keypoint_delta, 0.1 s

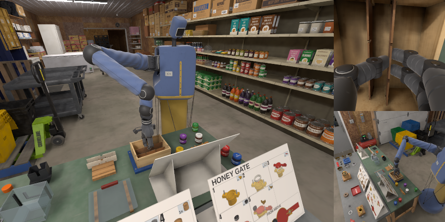R -128 626 769, -2 100 4, -43 -4 90, 0, tips 0 -9 176, 15 10 177, -15 10 177. Base. Camera 1485, -1 44 90, 100 2 0

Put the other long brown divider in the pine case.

R499511502502500498502501498t500521488i500483492m500483492 B500500500
